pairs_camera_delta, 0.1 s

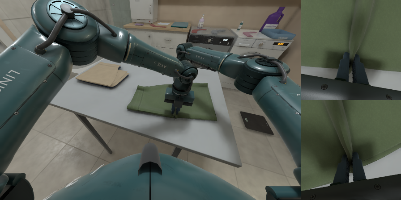R 161 -92 628, -1 71 70, -97 -17 16, 9. L 118 54 482, 1 71 71, 97 16 -17, 8. Base. Head 0 45. Camera 1196, 0 -71 -71

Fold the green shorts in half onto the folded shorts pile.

R: position x=+0 y=-3 z=-1 rotation rx=+0.1 ry=+0.0 rz=+0.0 grip=-2 | L: position x=-1 y=-1 z=-2 rotation rx=-0.4 ry=+0.0 rz=+0.3 grip=-4 | base forward=+0 left=+0 turn_left=+0.0 | head pan=+0.1 tilt=+0.0
